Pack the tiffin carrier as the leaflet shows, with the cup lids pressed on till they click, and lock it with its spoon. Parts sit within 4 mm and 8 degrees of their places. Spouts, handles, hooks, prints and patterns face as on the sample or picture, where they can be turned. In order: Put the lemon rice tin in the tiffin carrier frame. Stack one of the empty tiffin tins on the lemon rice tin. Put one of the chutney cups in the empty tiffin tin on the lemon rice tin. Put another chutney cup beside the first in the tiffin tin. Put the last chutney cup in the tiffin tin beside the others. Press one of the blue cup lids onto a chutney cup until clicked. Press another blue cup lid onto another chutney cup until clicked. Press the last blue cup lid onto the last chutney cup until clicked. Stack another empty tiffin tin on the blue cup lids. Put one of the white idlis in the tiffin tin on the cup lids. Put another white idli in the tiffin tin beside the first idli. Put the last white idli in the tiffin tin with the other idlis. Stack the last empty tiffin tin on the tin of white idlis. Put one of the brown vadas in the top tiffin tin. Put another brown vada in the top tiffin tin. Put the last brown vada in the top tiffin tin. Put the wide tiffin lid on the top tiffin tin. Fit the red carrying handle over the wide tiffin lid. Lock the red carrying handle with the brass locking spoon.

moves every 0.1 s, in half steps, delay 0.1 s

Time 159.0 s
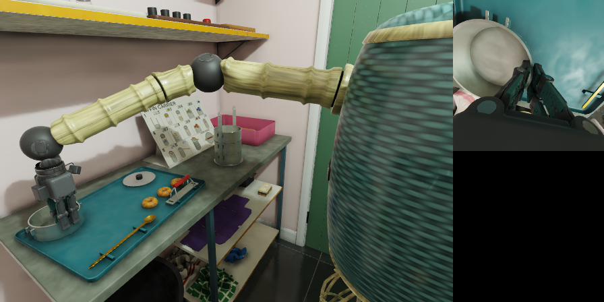C521 R387605392501600500589499454007e488514446

R523448527
R541446549501502501500
R555452569e548448576
R563462578501502501500e557456586
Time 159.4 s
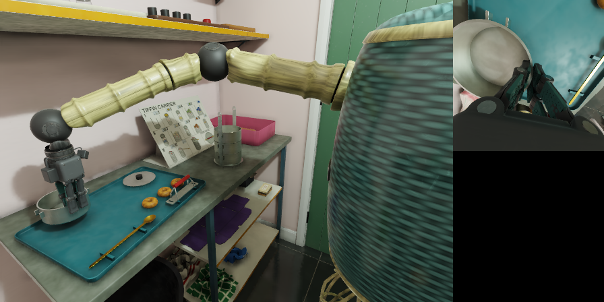C521 R395595402499600501589501454007e496504458

R566470581e561460585
R567472580500500500500e563466581
R566470581501500501500e566470578
R566472581501502501500
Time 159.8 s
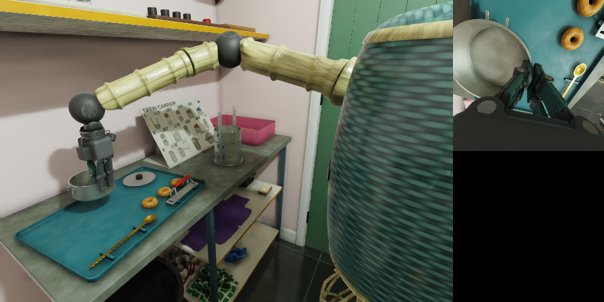C521 R409589420498600502588503453007e510496477

R566472581501502501500
R566472581e576470566
R566470581501502501500e579480566
R567470582501502501500e580480561
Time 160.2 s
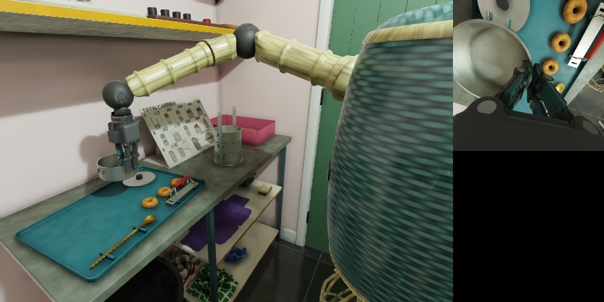C521 R423583438496600502588505452007e526489492

R567470582501502501500e582480557
R566470581503502503500e585484555
R564472579e586488550
R564472579503500503500e588488546
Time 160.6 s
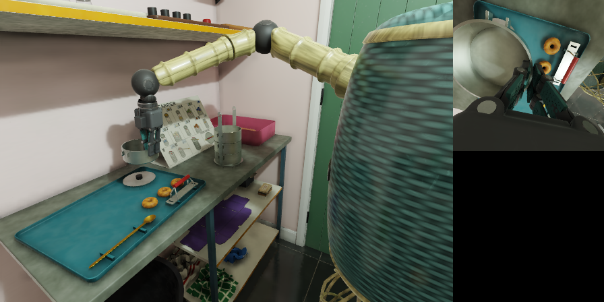C521 R437577457494600503587507451007e545486505

R566472578e589492545
R566470578503502503500e591494541
R564470579e591498538
R564470579503502503500e593502533
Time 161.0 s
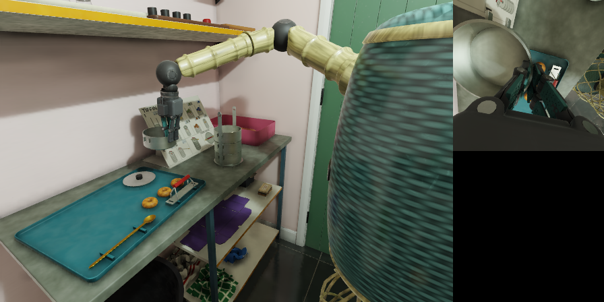C521 R452570475491600505586510450007e565485514

R564470579e593504531
R566470581503500503500e591508526
R564470579e591510524
R566470578501502501500e589516521
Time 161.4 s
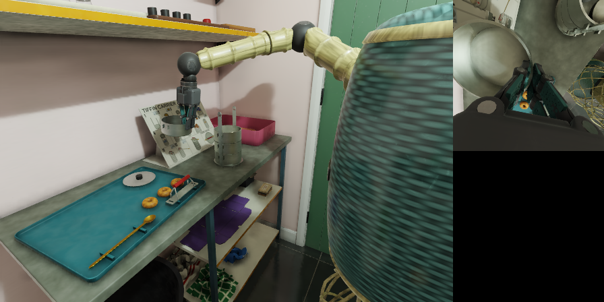C521 R468563495489599506586513450007e586487521

R566468575503502503500e587516516
R570470571e587520514
R578466561504500502500e593524511
R584464550
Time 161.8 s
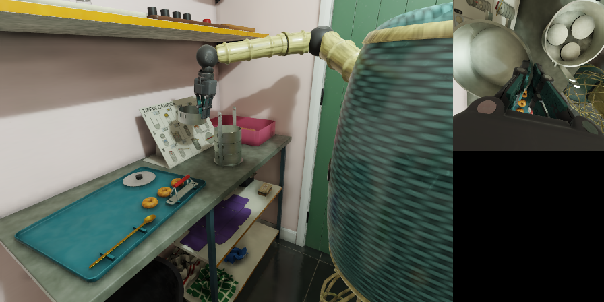C521 R482558509487599507585515450007e607492525

R590462533501500501500
R589460518501498501500
R573468508
R550478500
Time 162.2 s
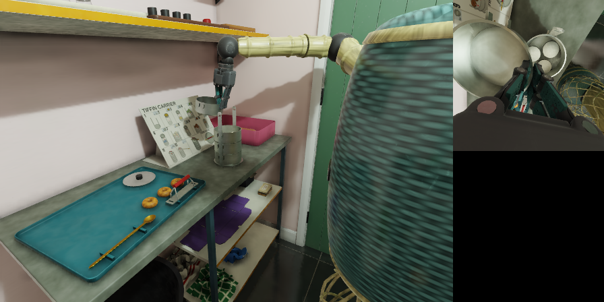C521 R500550515485599508585517451007e628498526

R523490498501500499500
hold
R500498497
hold
hold
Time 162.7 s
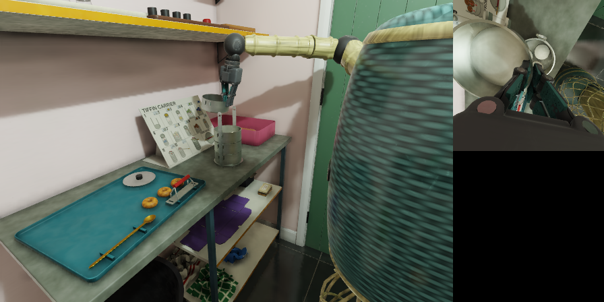C521 R503549514486599508585516451007e631499525

R499498499
R497498497
hold
hold
hold
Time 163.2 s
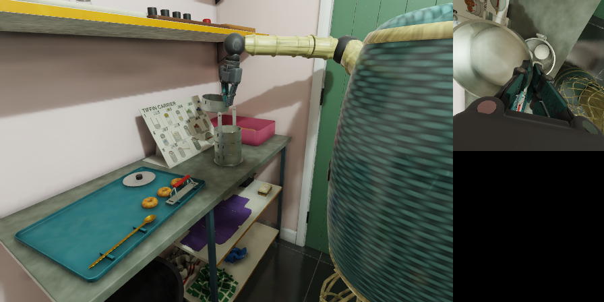C521 R503549514486599508585516451007e630499525

R513504490493500490500
R526508484485500478500
R536508477488498478500e494504503
R540504473493500487500
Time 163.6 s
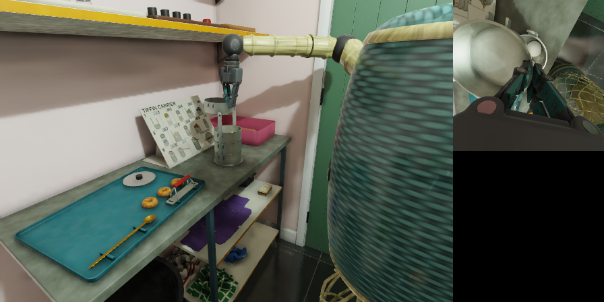C521 R509551511499600501587501451007e629499526

R542502474
R535498478499500499500
R516498488
R503502494
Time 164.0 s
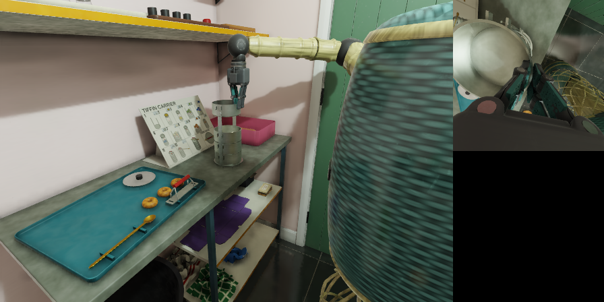C521 R515551507500600500587500450007e634502525

R499510499
R499520499
R499528499
R499532499
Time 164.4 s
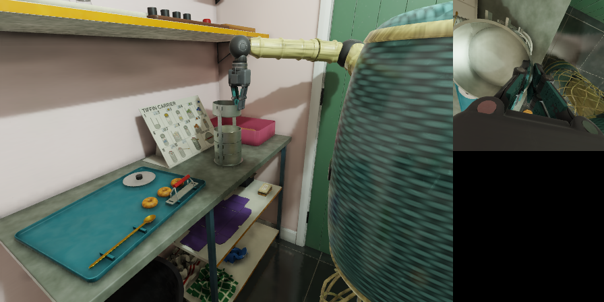C521 R515553507497600499587502450008e636504526

R497526500
hold
R499496496
hold
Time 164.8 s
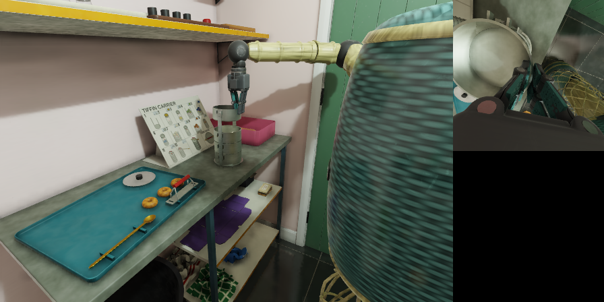C521 R515556508500600500586500450007e634503526

R497500497500498500500
R497514497504498496500
R496532496507498493500
R496540496
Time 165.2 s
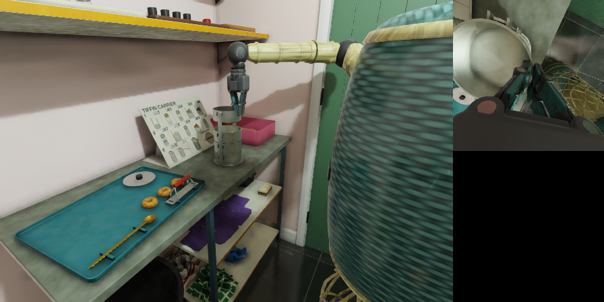C521 R515560507503600503587499450007e632502526

R497542497
R499536499
R500526497
R499512499
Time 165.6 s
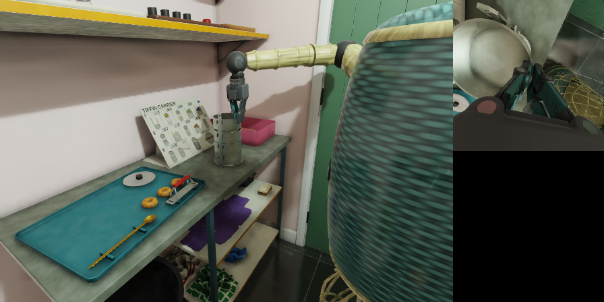C521 R515567507504600503587498450007e631504526

R499504499499500499513
hold
R499500499500498500500
hold
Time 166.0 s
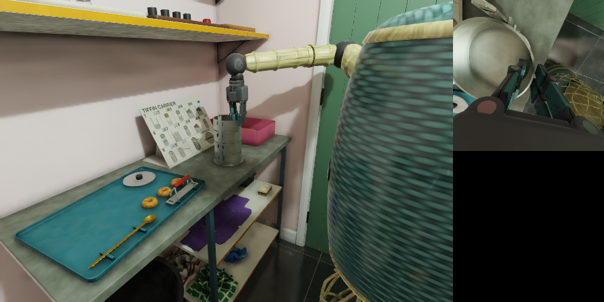C521 R515568507504600503587498450020e631504526

hold
hold
hold
R500480497
R500460497500500500538e501496499
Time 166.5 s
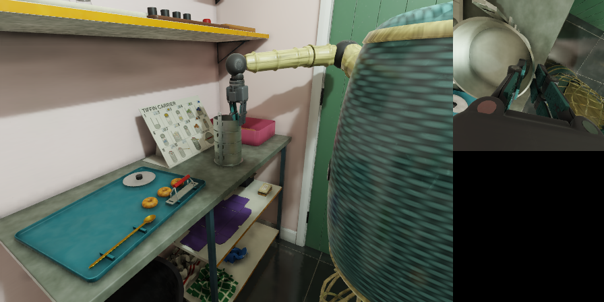C521 R515568507504600503587498451020e631503526

R499450493
R496454484500502500500
R487470454
R478490422500504500500
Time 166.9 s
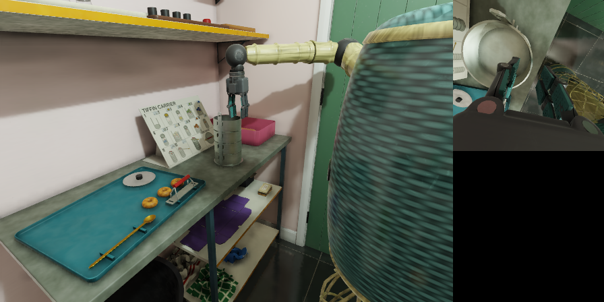C521 R514558505503600503587498450058e629500526

R468504406500506500500e446466499
R464512401500506500500e435466498
R456522404500508500500e424458495
R444526412499510501500e408458491
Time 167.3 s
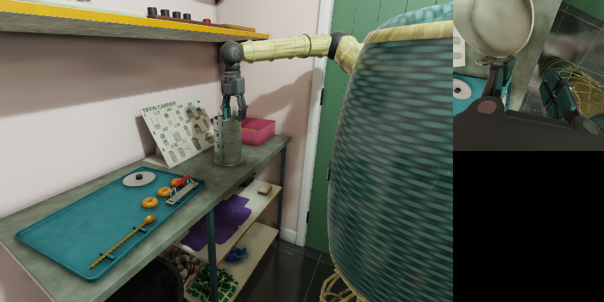C521 R508559484504600503584499446058e615491525

R431532422497510500500e400466490
R423536430497512503500
R420540436497512503500
R420540439497512503500e392484479
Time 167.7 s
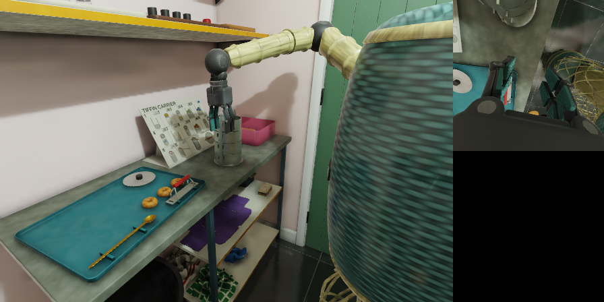C521 R491568466504600502579498438058e591483521

R417540441500512503500e392492476
R417542441500512503500e393496472
R417542441498512504500e396500469
R418540443498512504500e399504466
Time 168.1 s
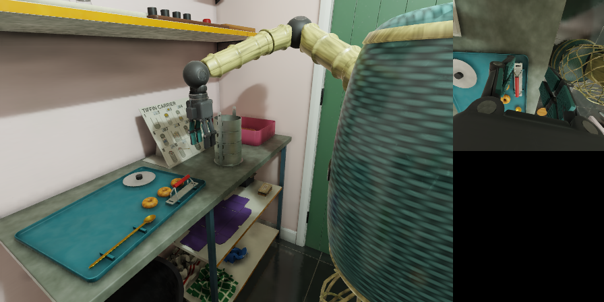C521 R475576454503600502574499432058e567482514

R418542443500512503500e399508461
R417542441500512503500e403512459
R417542441498512504500e405516455
R418544443498512504500e408518452
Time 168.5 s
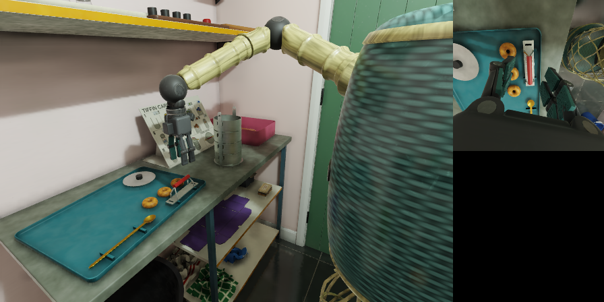C521 R455586440502600501566499425058e545484504

R419548444500512503500e409526451
R419550444500512503500e414532450
R422556447500510503500e419536450
R429556452500510503500e426538451
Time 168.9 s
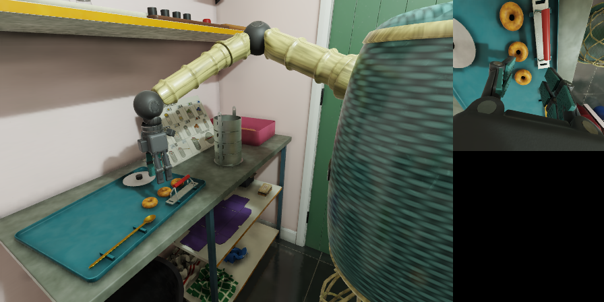C521 R438597427502600501560500420058e526491492

R444546462500508503500
R462534475500504503500
R480518488500502503500
hold
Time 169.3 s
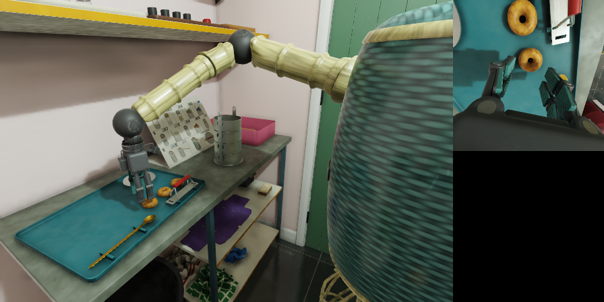C521 R429605421501600501556500417058e516496485

hold
hold
hold
hold
hold
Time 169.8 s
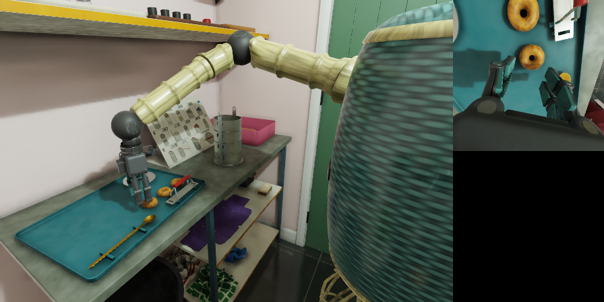C521 R429605421500600501556501417058e517496485

R501500501
hold
hold
hold
R500514500
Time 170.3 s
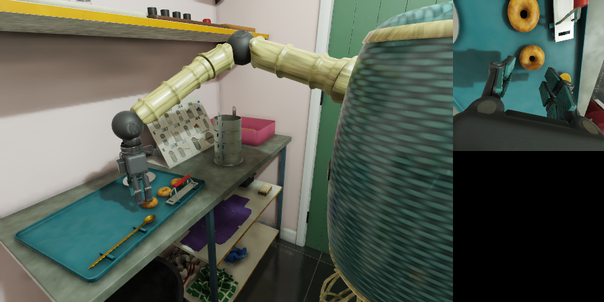C521 R430605421500600501556501417058e517496485

R500528500
R500532500e494524503
R500528500e496524504
R500516500e499510501
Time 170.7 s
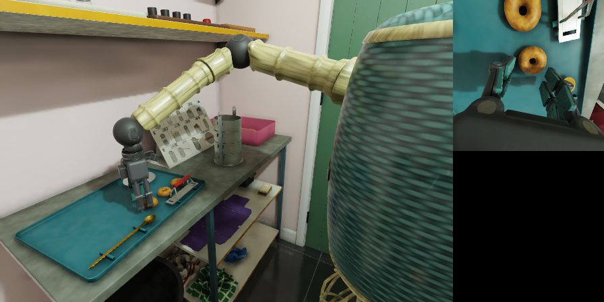C521 R429611421500600501556500417058e515500485

R501506499
R501500499
R500498500500500500488
hold
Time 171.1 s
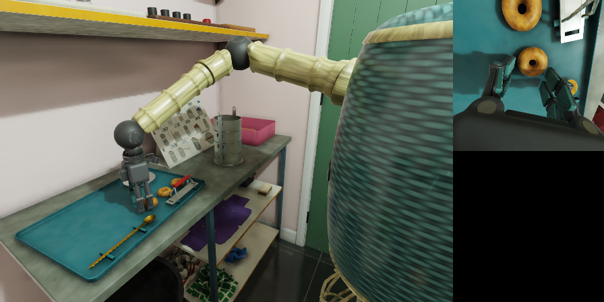C521 R430612421500600501556500417050e515500485

R500500500
hold
hold
R500500500500500500497
hold
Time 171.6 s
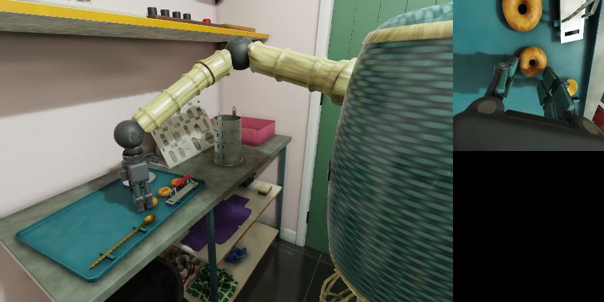C521 R430612421500600501556500417048e515500485

hold
R501482499
R504458502
R517432515
R533420529500502500500e550456532
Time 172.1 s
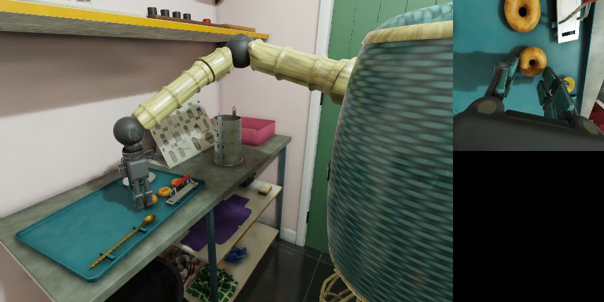C521 R430606422500600501556500417048e519494487

R550426547e567462547
R562442560e578466553
R569450561499502499500e585470555
R575454561e588474552
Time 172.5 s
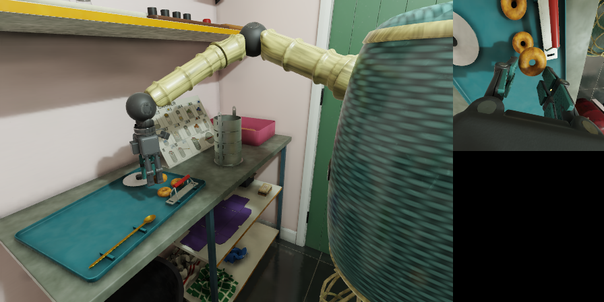C521 R442591433500600500555501417048e535486498

R576458563e591478549
R578460561500502500500e595482548
R581462559e599482544
R583462559500502497500e599488541
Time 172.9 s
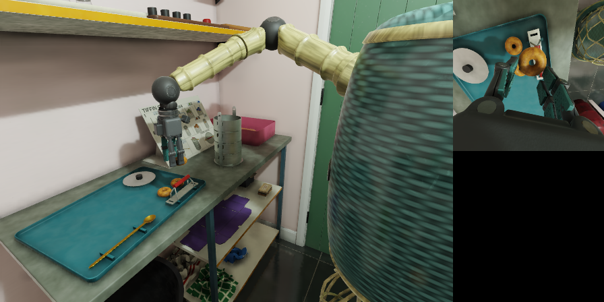C521 R459581447499600500554500416048e557482509

R583462559500502497500e602496538
R581462559501502499500e605498535
R582462557501502499500e607504531
R582462557500502497500e608508527
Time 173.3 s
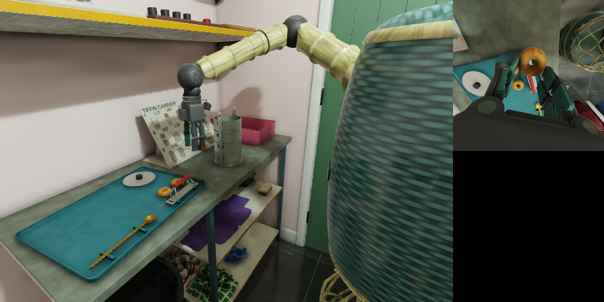C521 R479572462499600500553500415048e581482518

R583462559500502497500e611514524
R582462560501502499500e610518520
R579460563501504499500e606526515
R575460564e603532513
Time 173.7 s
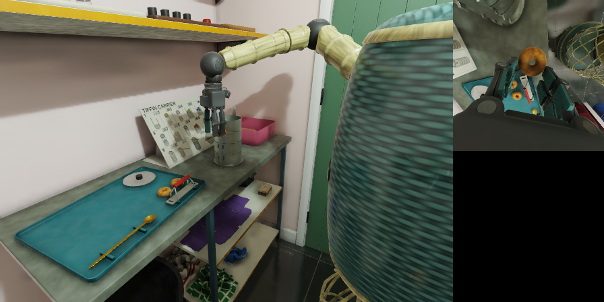C521 R495565474499600500551500414048e606486523

R570460571e599536508
R563462575500502497500e590538505
R542472587e566534503
R515484597e535524502
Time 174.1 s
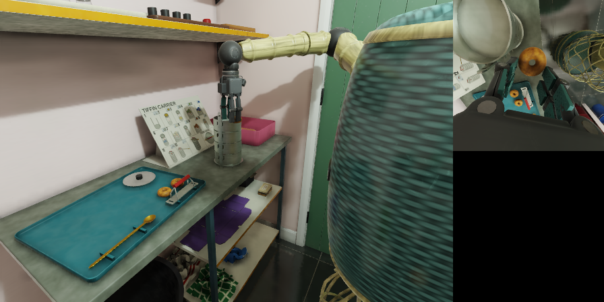C521 R509556490499600499550500413048e625495525

R488498600e506512503
R471508594
R468512574
R475510549
